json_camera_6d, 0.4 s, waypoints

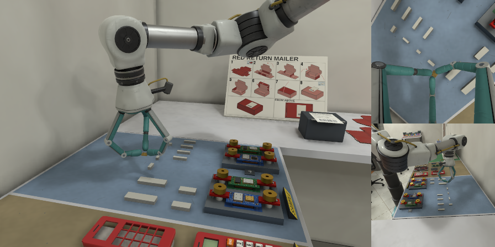R -96 91 609, 8 88 46, -3 47 -88, 11, tips 0 -9 165, 12 5 167, -12 5 166. Base. Camera 298, 2 -95 -30
{"arm": {"position": [-0.096, 0.091, 0.609], "rotation": [0.996, -0.057, -0.066, -0.032, 0.468, -0.883], "gripper": 0.011, "thumb": [0.000, -0.009, 0.165], "index": [0.012, 0.005, 0.167], "middle": [-0.012, 0.005, 0.166]}, "base": [0.000, 0.000, 0.000]}

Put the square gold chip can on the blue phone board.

{"arm": {"position": [0.008, 0.082, 0.620], "rotation": [0.867, -0.202, 0.455, 0.497, 0.395, -0.773], "gripper": 0.000, "thumb": [0.000, -0.009, 0.166], "index": [0.008, 0.005, 0.165], "middle": [-0.008, 0.004, 0.165]}, "base": [0.001, 0.001, 0.001]}
